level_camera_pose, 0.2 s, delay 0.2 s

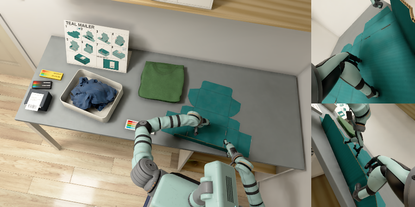R 486 1438 402, -6 95 29, -20 -30 93, 32, tips 12 9 91, 13 69 91, 5 37 63. L 371 1486 553, -1 100 0, -95 -1 -32, 62, tips 13 11 102, 13 -91 103, 5 -37 62. Base. Camera 1496, 5 90 43, 100 -5 0
R621859351494595529480470593032t500500500i500500500m500500500 L593872388499600500405499468062t500500500i500500500m500500500 B500500500

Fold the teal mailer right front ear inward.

R622860349494596528479471593032m501500500 L593874388500600500405500468047t504495501i502499499
